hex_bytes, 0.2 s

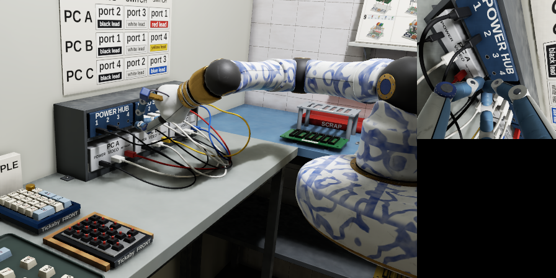R -144 256 958, -72 52 46, 14 -54 83, 2, tips 0 -12 146, 1 1 144, -11 7 146. Base. Camera 383, 2 29 96, 100 -6 0

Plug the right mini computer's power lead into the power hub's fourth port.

7FC82F8227DB863809FFF80080080080080080080C802801800800800
